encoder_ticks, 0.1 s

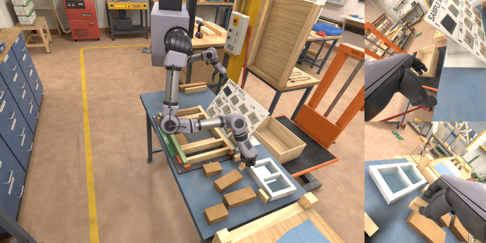R joints -11 26 108 -6 -76 60, 405 -468 119, 0 0 -100, 65 -76 0, 14, tips 15 33 124, 22 61 125, 5 62 125, -12 43 56, -28 40 50. L joints -11 24 127 34 -77 -14, 400 290 159, 0 0 -100, -87 50 0, 71, tips 15 -3 124, 24 -90 125, 5 -90 125, -11 -40 66, -27 -37 60. Torso joints 615. Base. Camera -6 -1105 894, 8 77 -64, 100 -4 8
1925,2347,3281,1984,1186,2730,14,15,33,124,22,61,125,5,62,125,-12,43,56,-28,40,50,1921,2317,3491,2438,1174,1890,71,15,-3,124,24,-90,125,5,-90,125,-11,-40,66,-27,-37,60,615,0,0,2048

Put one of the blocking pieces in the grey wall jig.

1935,2232,3311,1884,1145,2689,0,17,53,116,21,50,122,5,52,121,-12,42,56,-27,40,51,1921,2315,3491,2438,1174,1890,72,15,-3,124,25,-89,125,5,-90,125,-11,-40,65,-27,-37,60,615,0,0,2048
